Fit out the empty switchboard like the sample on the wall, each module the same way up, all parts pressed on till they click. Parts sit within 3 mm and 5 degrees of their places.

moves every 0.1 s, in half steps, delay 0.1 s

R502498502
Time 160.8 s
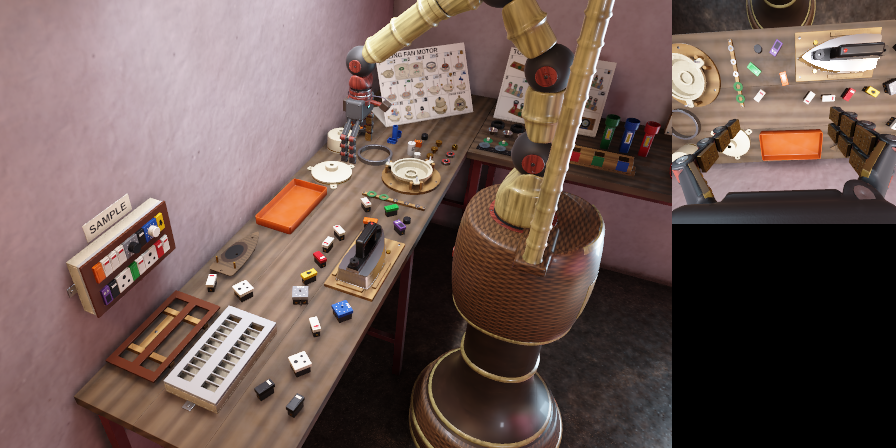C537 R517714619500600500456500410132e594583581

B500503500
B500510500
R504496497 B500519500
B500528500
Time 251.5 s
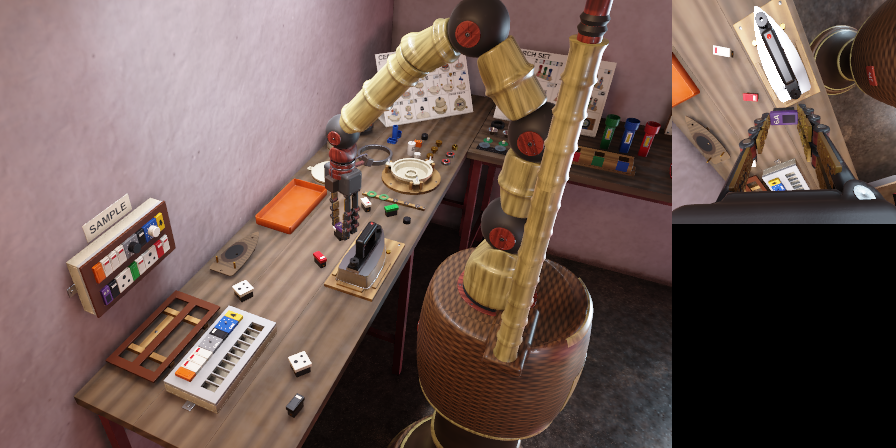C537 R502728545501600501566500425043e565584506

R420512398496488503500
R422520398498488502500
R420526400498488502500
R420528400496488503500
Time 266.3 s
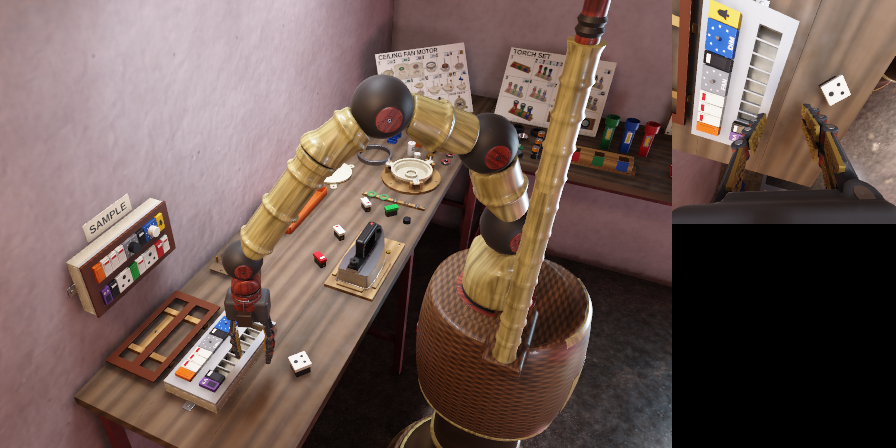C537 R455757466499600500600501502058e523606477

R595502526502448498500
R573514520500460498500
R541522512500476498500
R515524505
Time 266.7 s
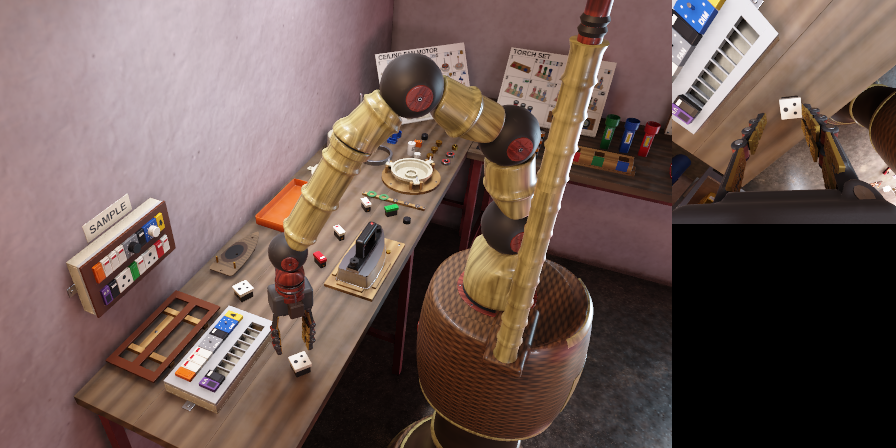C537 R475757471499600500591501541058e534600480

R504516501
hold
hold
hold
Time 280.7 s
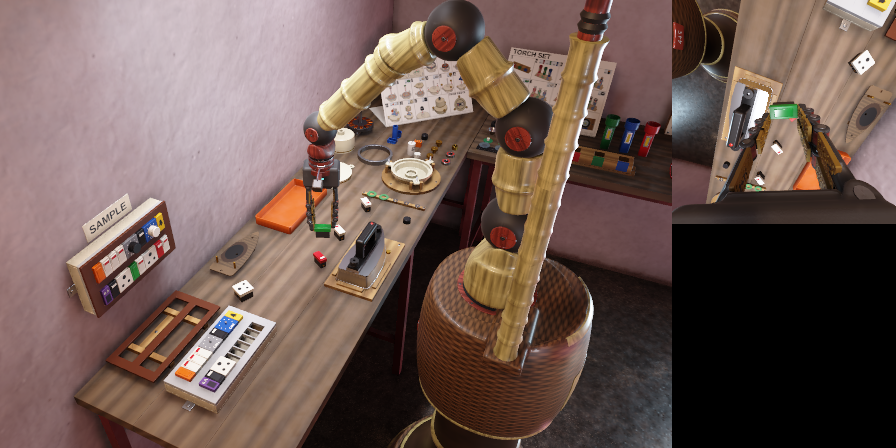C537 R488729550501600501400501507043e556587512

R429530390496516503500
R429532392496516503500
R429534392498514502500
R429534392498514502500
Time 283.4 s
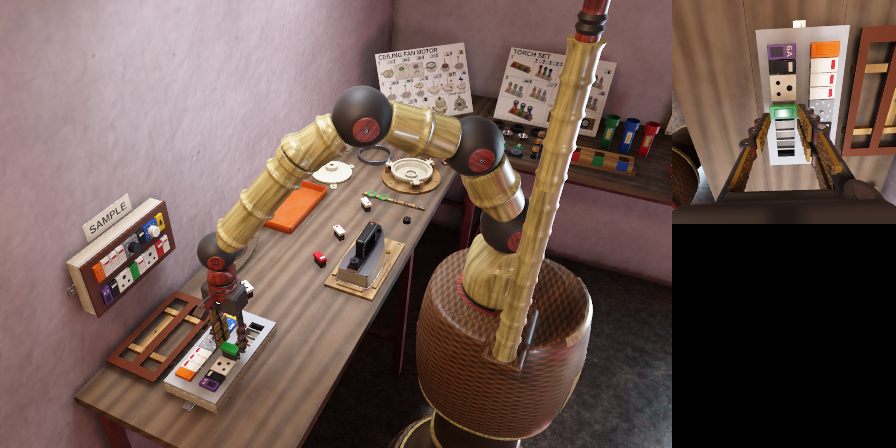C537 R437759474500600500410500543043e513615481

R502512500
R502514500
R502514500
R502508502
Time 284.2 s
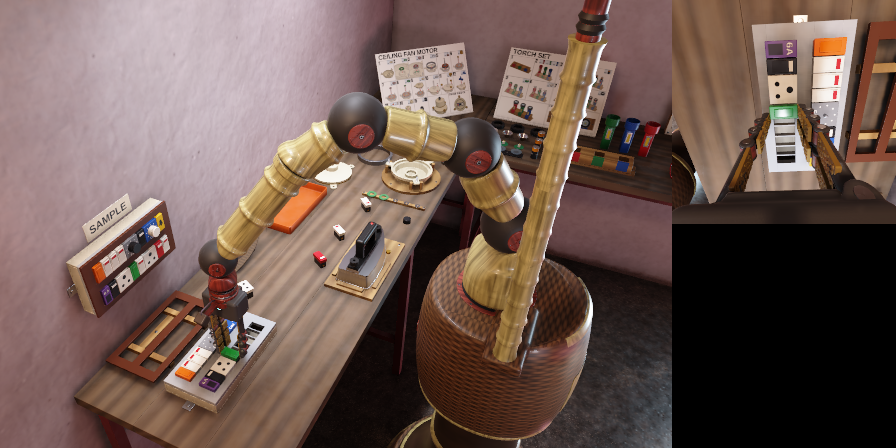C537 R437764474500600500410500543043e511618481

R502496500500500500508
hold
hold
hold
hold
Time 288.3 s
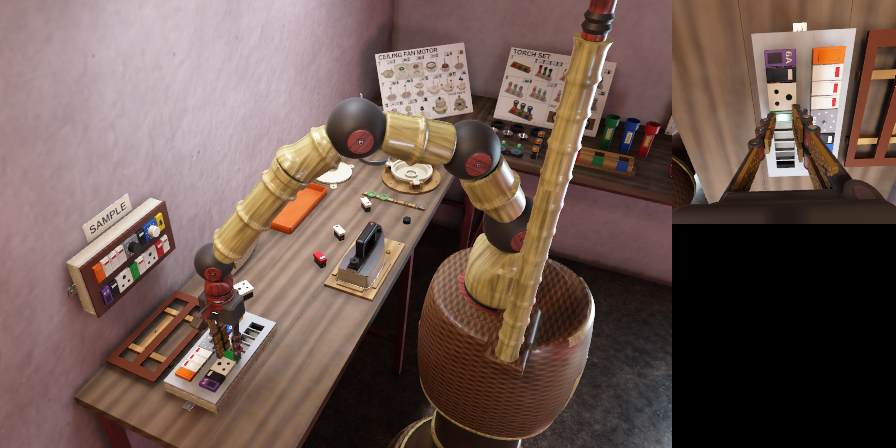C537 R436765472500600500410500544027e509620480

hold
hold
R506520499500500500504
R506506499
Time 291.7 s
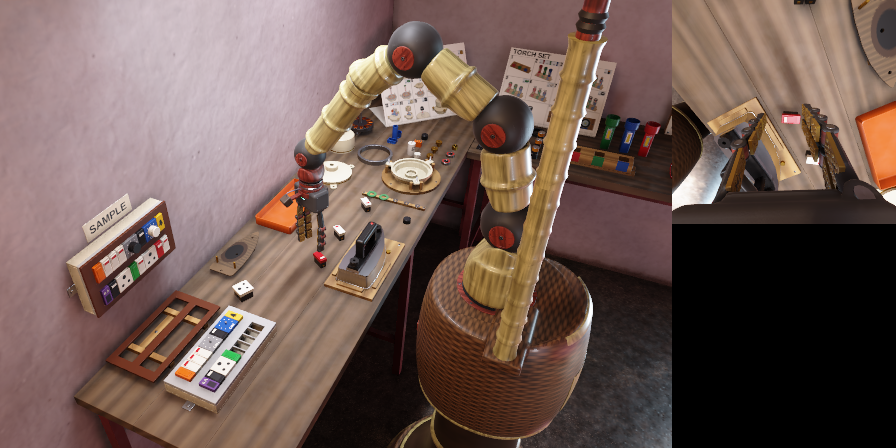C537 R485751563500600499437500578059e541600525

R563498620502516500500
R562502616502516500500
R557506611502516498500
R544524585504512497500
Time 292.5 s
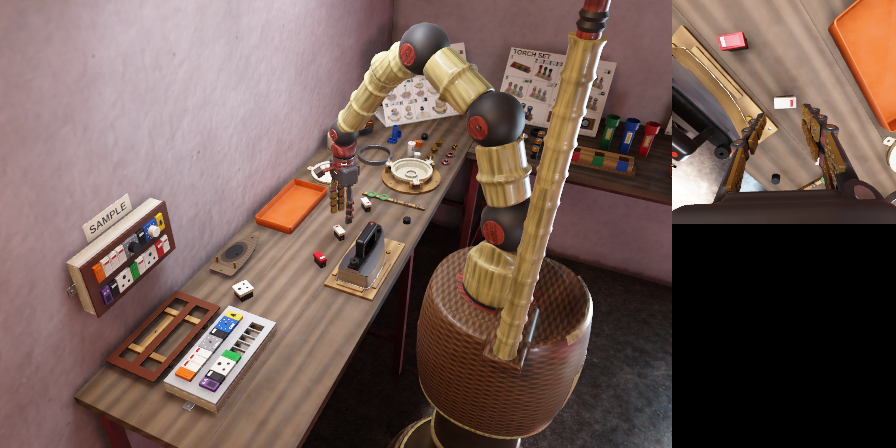C537 R505759602499600499453501588059e548609547

hold
hold
hold
hold
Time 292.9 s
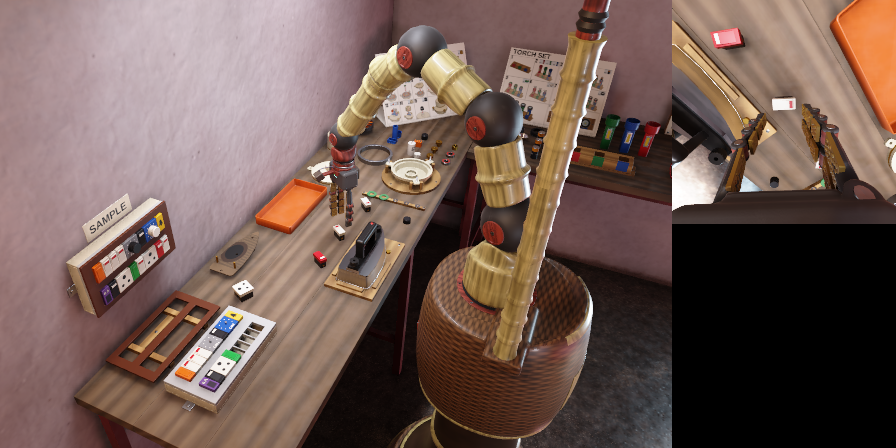C537 R505761602500600500453500588059e548610548

hold
R499496496
R499496494
hold
hold
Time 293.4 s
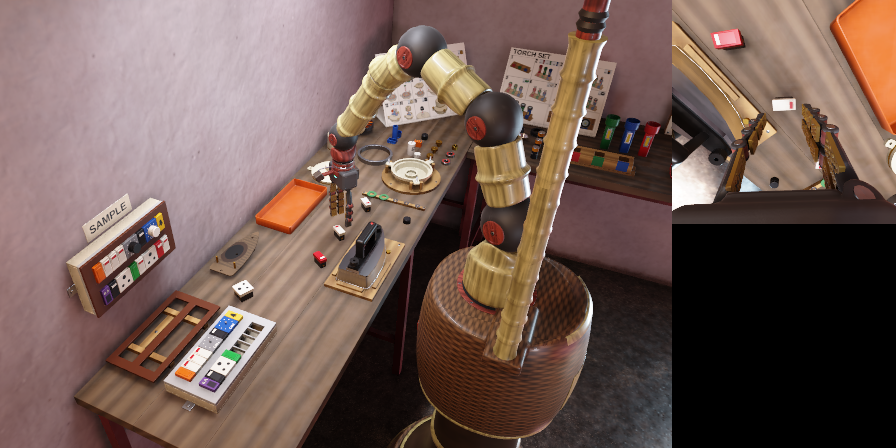C537 R505761602500600500453500588059e548610548

R500496498
hold
R502508498
R502530500
R502542502500498500500
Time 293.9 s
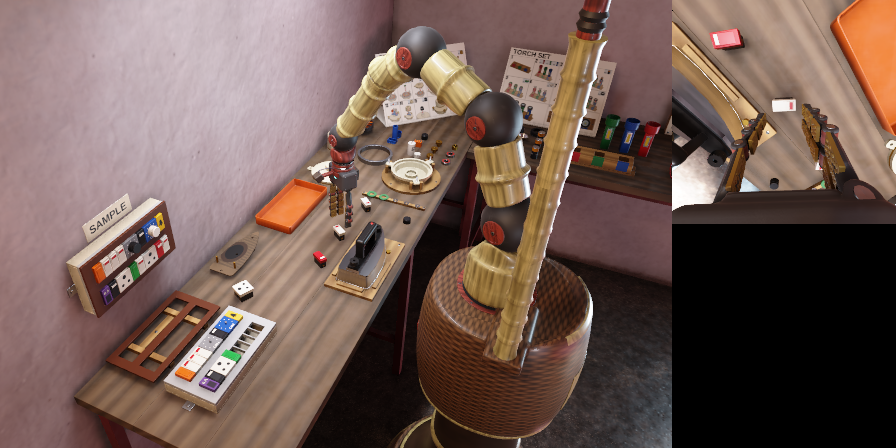C537 R505763602500600500453500588059e547611548

R500538502
R500524500500500500475
R503512495500500500500
hold
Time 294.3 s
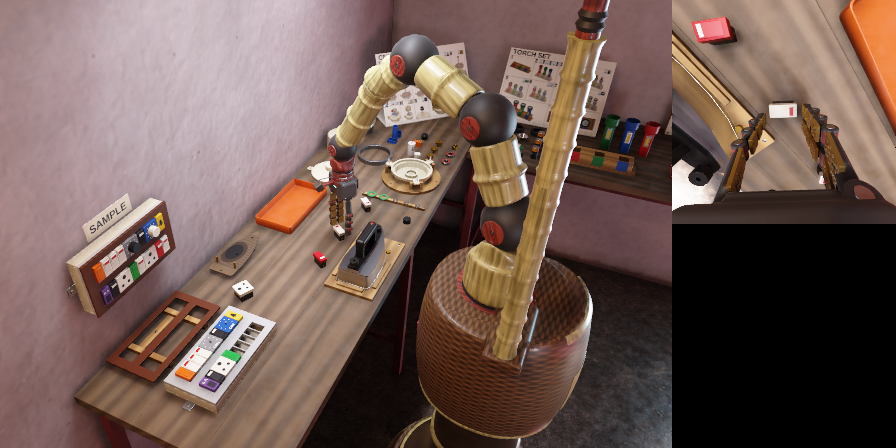C537 R505771602500600499452501588059e545616552

R502498498
hold
hold
hold
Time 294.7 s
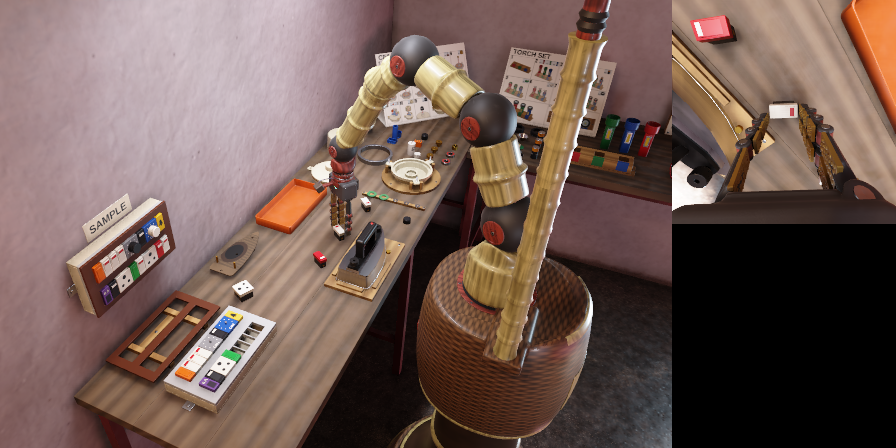C537 R505771602500600500452500588046e545617552

hold
hold
R502468498
R501438496
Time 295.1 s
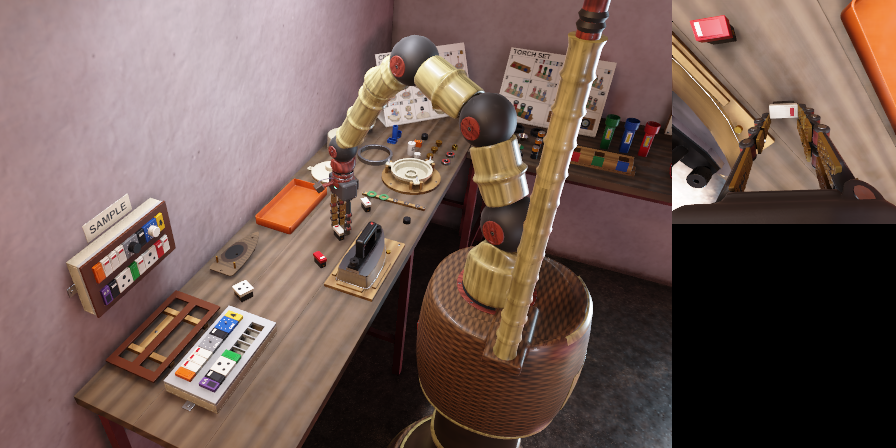C537 R505769602500600500452500588043e545616551

R498400492
R494384483500498500500
R479398455500494500500
R462434422500488498500
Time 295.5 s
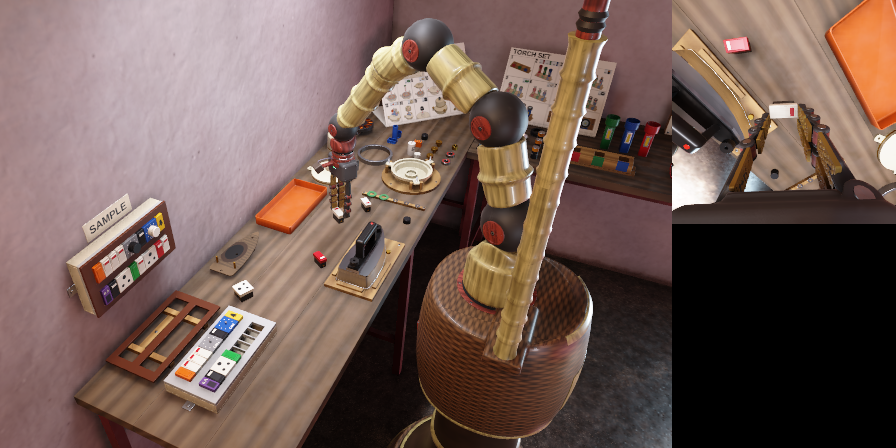C537 R503748598499600501450499587043e551603541

R446468397500486498500
R438488384498484498500
R436496378498482500500
R438498376498482500500
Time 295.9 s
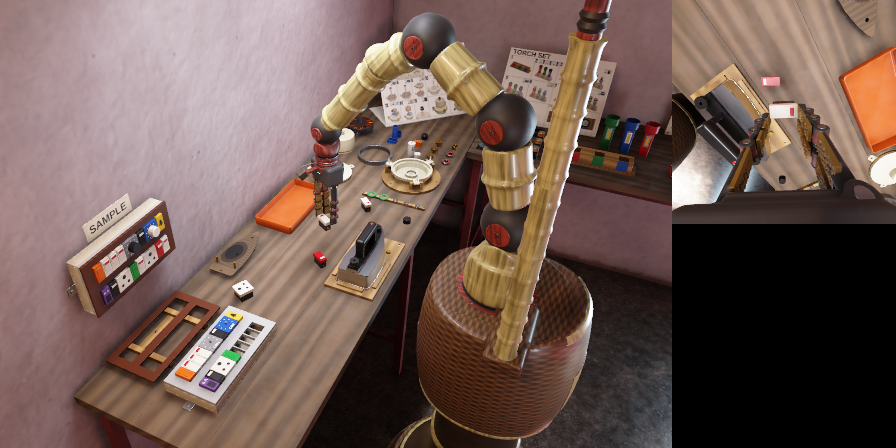C537 R492744578501600501442500581043e548599531

R440498376498482502500
R438500376496482503500
R436502376496482501500
R438508378498482500500
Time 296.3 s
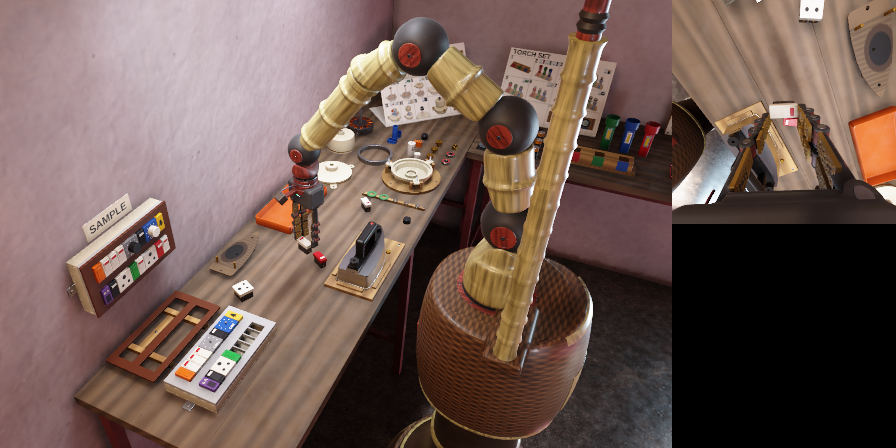C537 R478744552500600501432499573043e542597519

R438512378498482502500
R436514378498482502500
R437514380498484500500
R439514380496484501500
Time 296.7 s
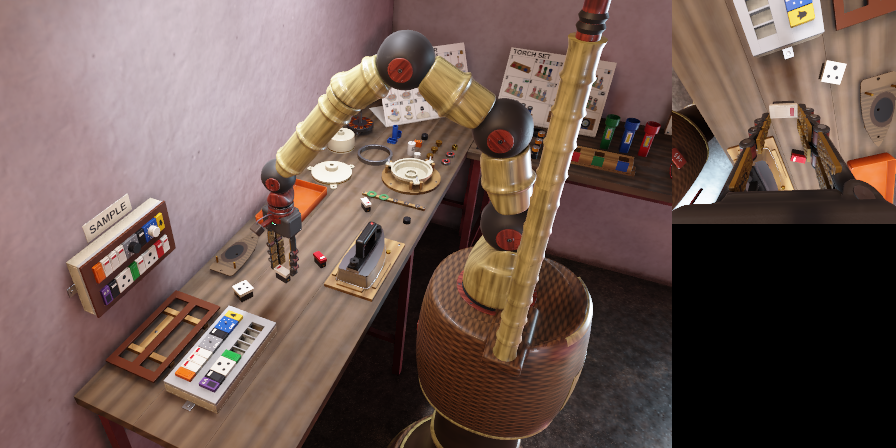C537 R464748526501600502422499563043e534599507

R439514380496482503500
R439514380498482502500
R439512380498482500500
R440514384496484501500
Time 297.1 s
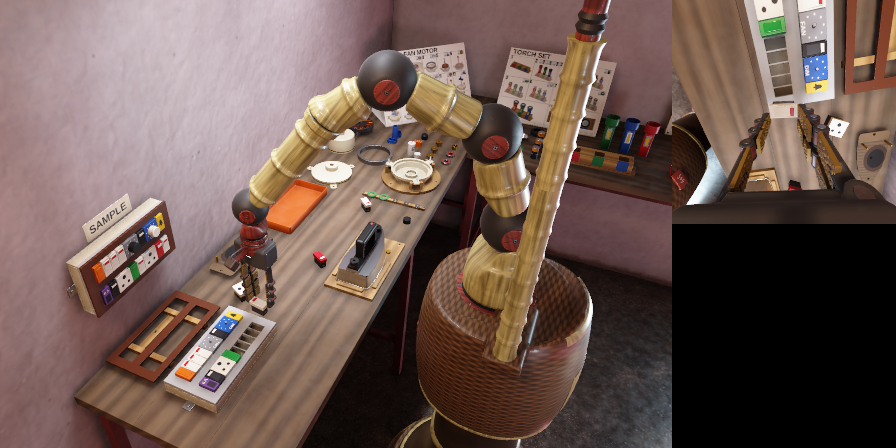C537 R451751500501600501415500553043e525604495

R447518401496486503500
R460524422498488502500
R478524453498492502500
R492522481
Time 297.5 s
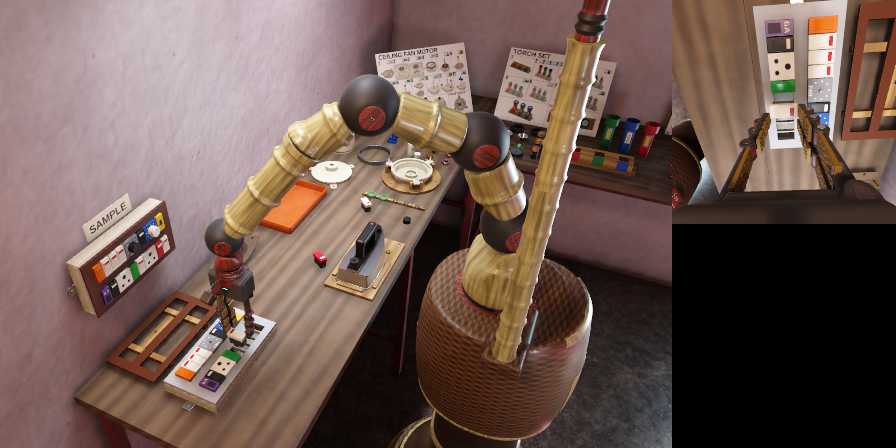C537 R440756480501600501410500544043e517611485

R500512498
hold
R502498502
hold
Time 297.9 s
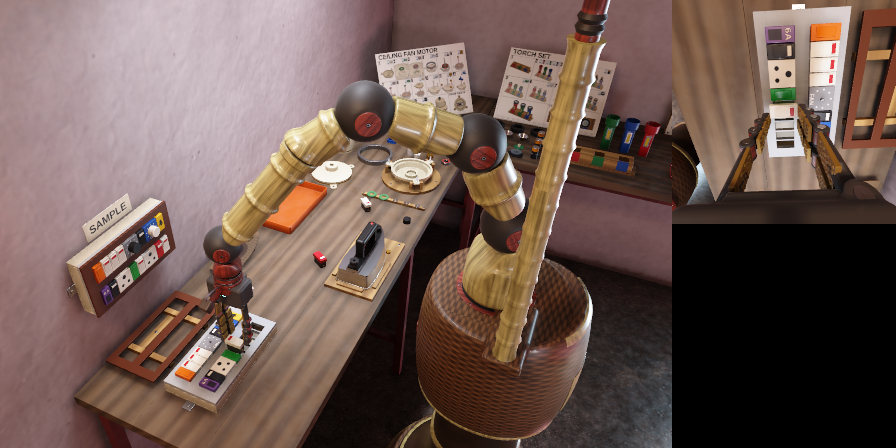C537 R440759479500600500410500544043e515613484

hold
hold
R503496504
R505496503
R505496503
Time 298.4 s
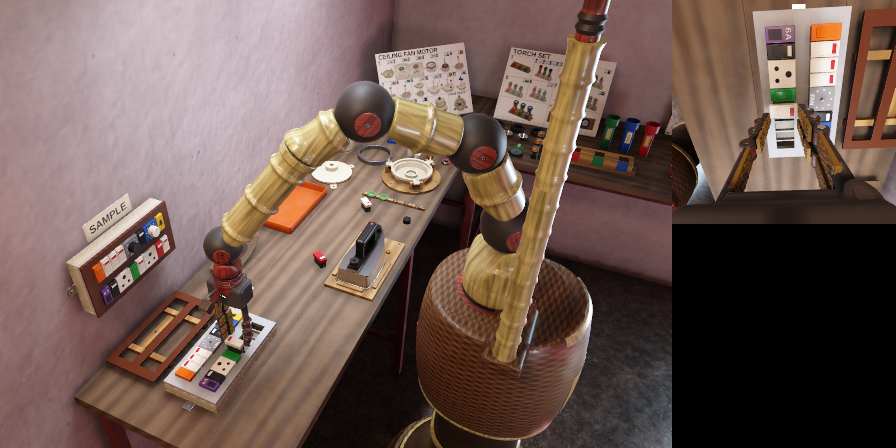C537 R440759479500600500410500544043e514614484

hold
hold
hold
R502500500
R502506500
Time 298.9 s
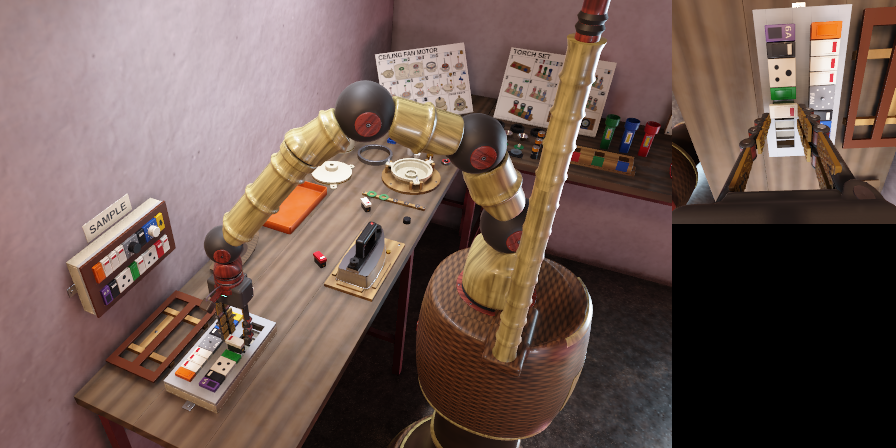C537 R440759480500600500410500544043e515614484

R502512502
R502516502
R502518502
R502518500
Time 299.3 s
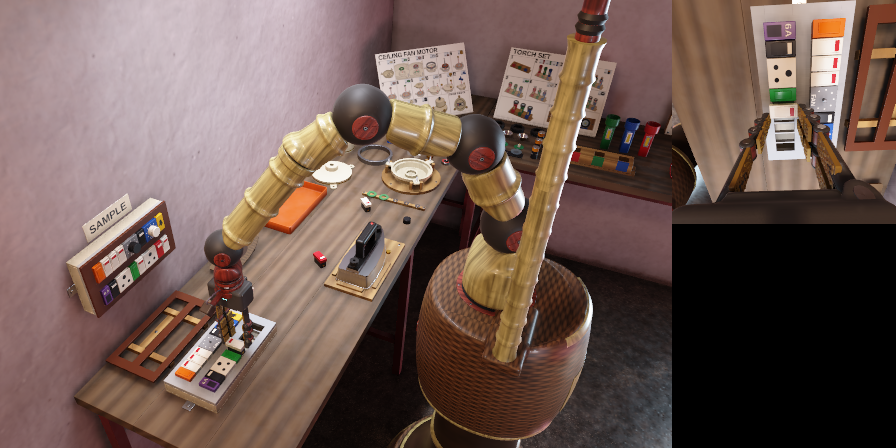C537 R440762480500600500410500544043e513615484

R502520502
R502530500
R502530500
R502530500
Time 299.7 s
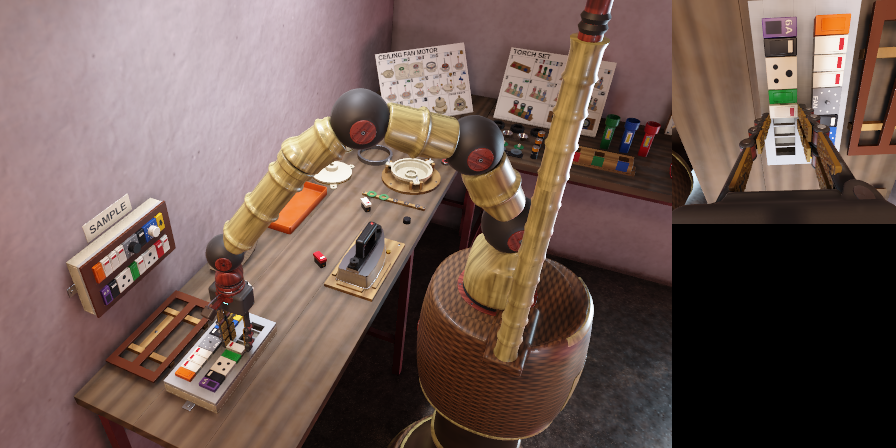C537 R440765480500600500410500543043e511618484

R502534500
R502536500
hold
hold
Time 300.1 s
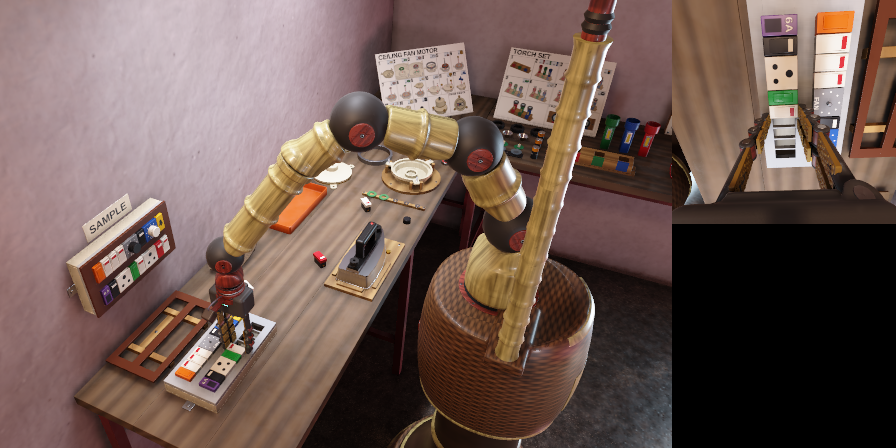C537 R440767480500600500410500543043e510619484

R504512499
R504502499
R504496499
R504494499
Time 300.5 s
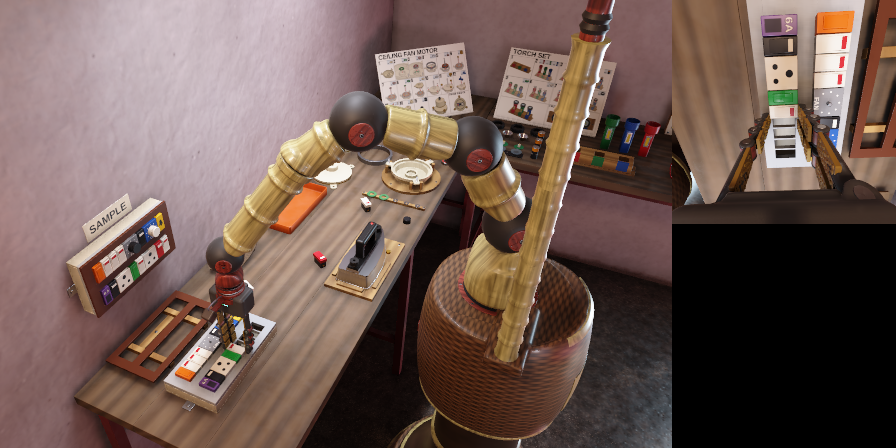C537 R440767480500600500410500544043e511619484

hold
R502492500
hold
hold
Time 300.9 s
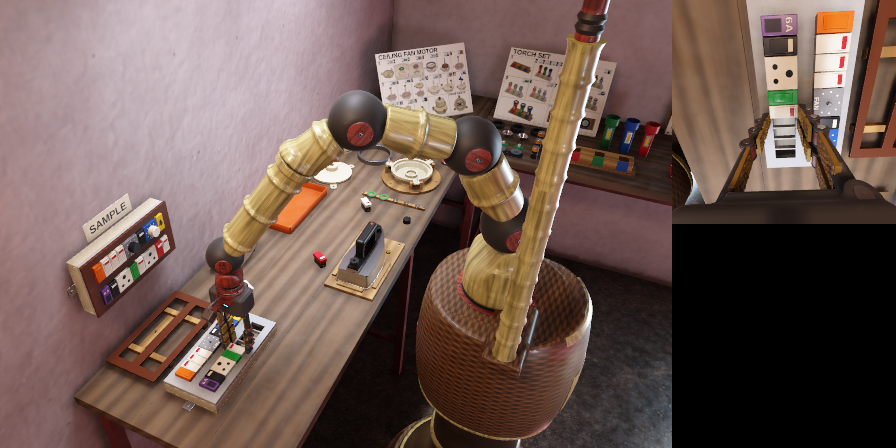C537 R440767480500600500410500544043e511618484

R502494500500500500515
hold
R502496500
hold
R504496501
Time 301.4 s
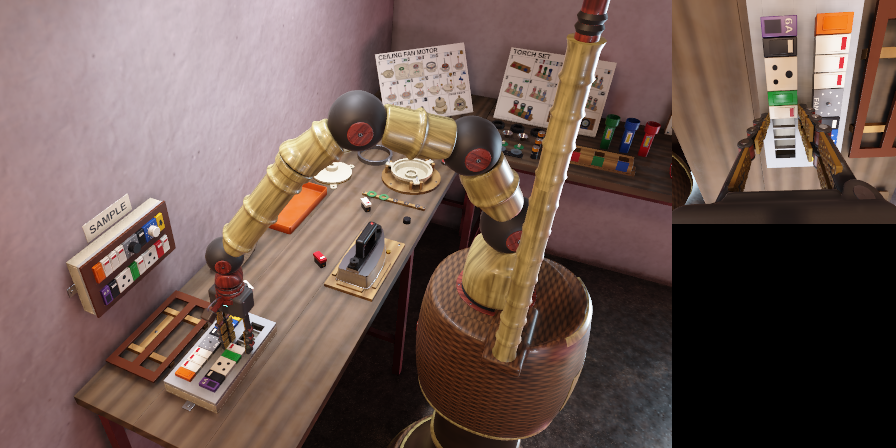C537 R440767479500600500410500544053e511618484

hold
hold
hold
R503478505500498500500
R501460516500492500500
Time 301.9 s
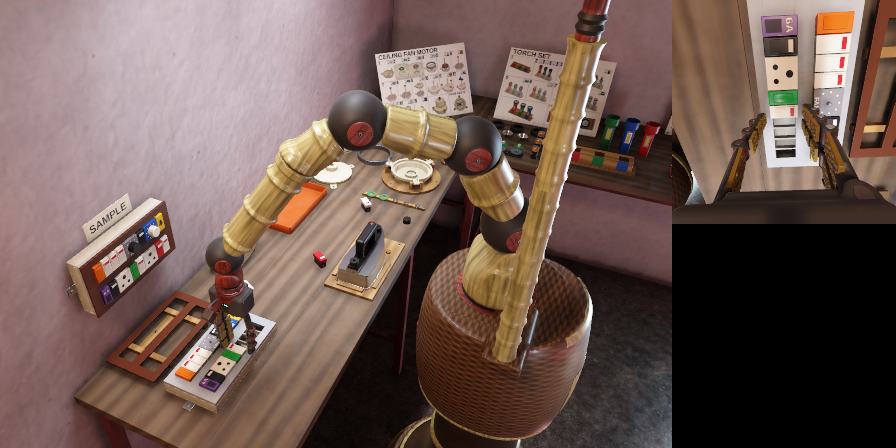C537 R440766480500600500410500544058e511618484

R497454547500474502500
R494464581500454500500
R490474610500440500500
R486484623500432500500
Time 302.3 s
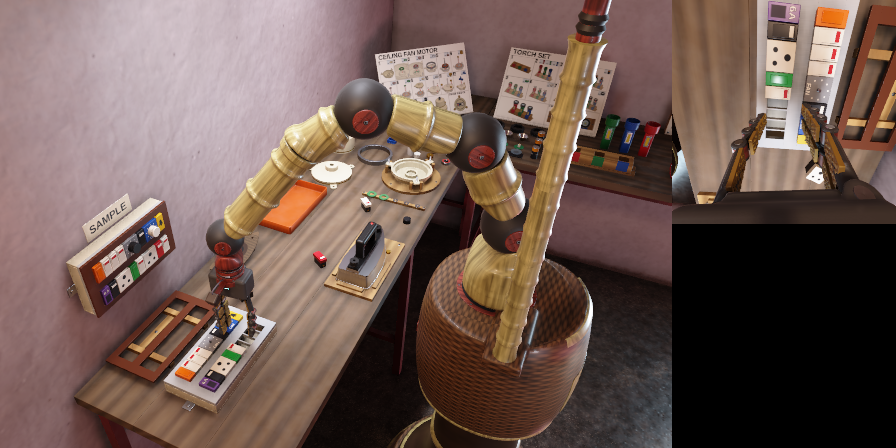C537 R438758492500600500402500520058e514614492

R487488627502428500500
R487486625502428500500
R489486618502432500500
R493492606502440500500
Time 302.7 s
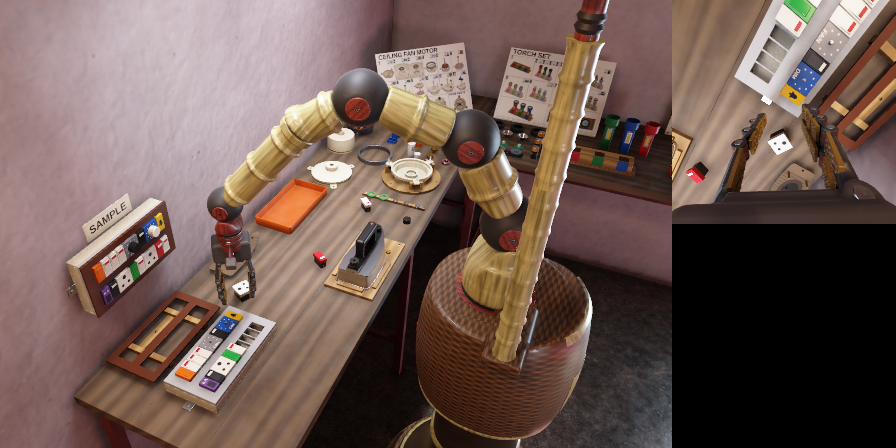C537 R435756516500600499403500474058e513615503

R493504585502452502500
R494516562502464502500
R499522533502480500500
R500520512502492500500
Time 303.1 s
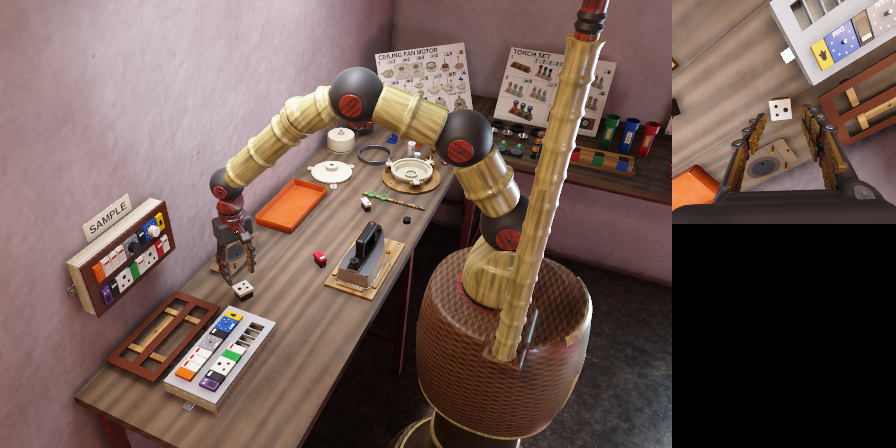C537 R433758535500600499419500441058e512619513

R502512502
hold
hold
hold
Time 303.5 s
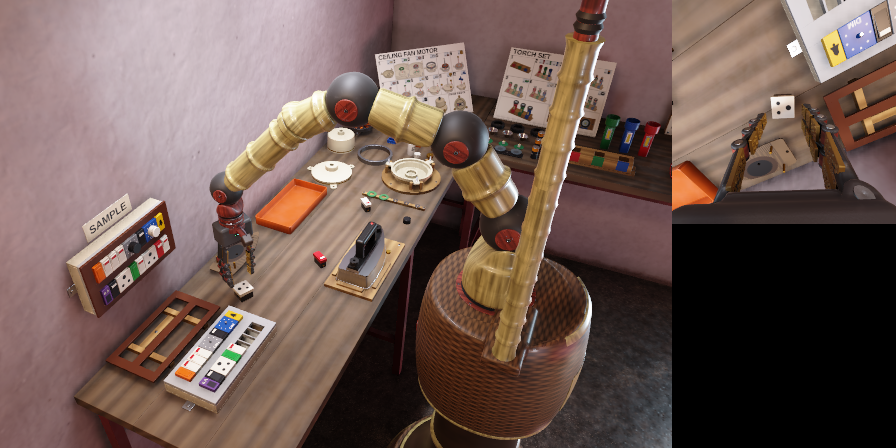C537 R433761536500600500421500438058e510622513

R504520499
R506540499
R505544497
R502530500500500502475
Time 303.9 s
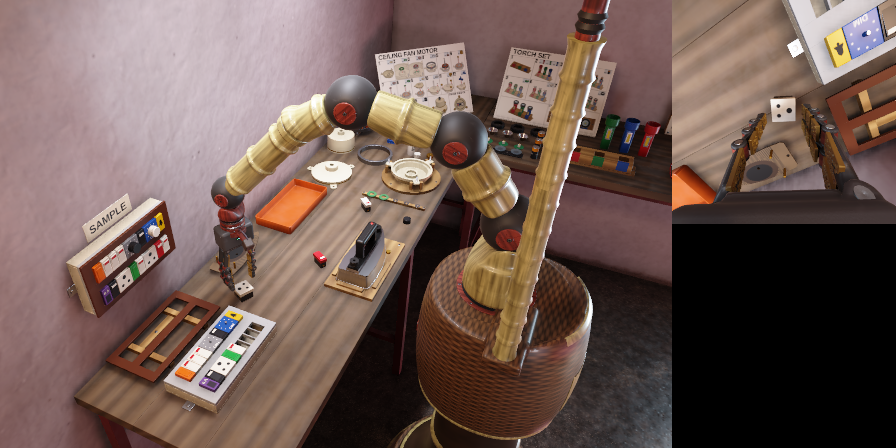C537 R434766536501600500421501438058e509624514

R504518499
R506506501
hold
hold
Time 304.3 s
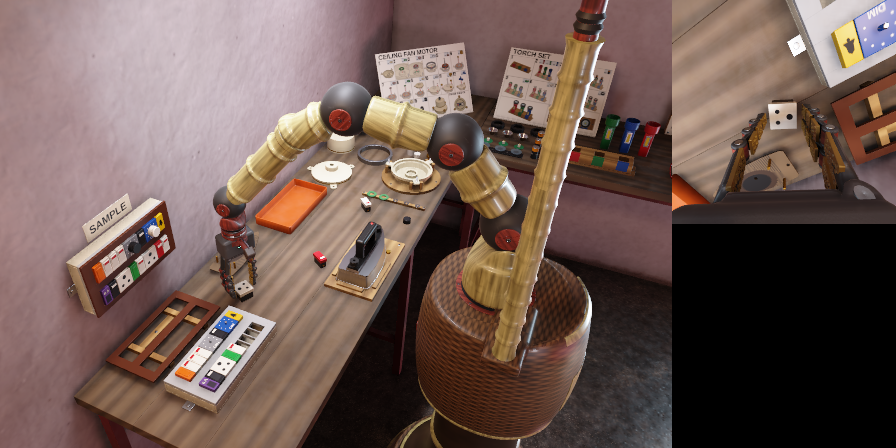C537 R434771536500600500421500438058e507627514

R500496500
hold
hold
hold
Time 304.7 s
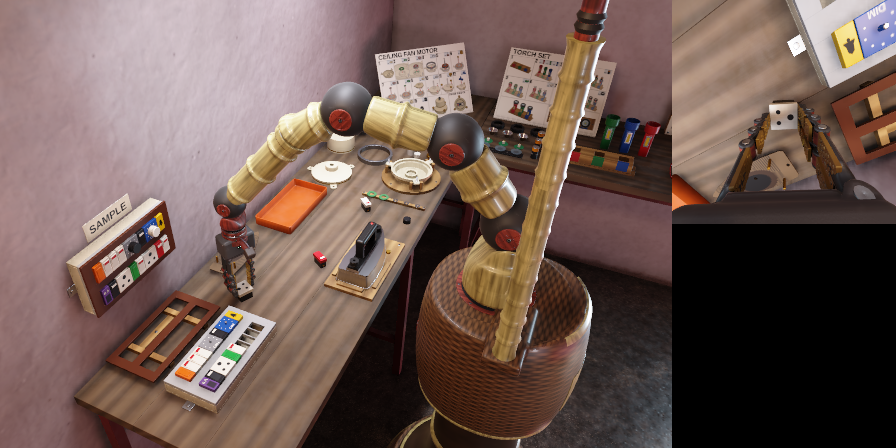C537 R434771536500600500421500438044e507627514

R504474499
R505450497500504500500
R506432480500514500500
R512434459500526500500
